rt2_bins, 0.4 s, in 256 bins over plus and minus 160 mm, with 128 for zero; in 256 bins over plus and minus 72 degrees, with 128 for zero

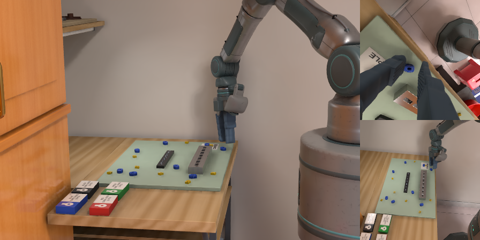R 512 -327 50, -13 15 -98, -77 61 19, 27. Base. Camera -234 1508 536, 44 -87 -21, -89 -45 -1

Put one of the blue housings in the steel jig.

0 130 129 123 128 127 128 177 128 128 128
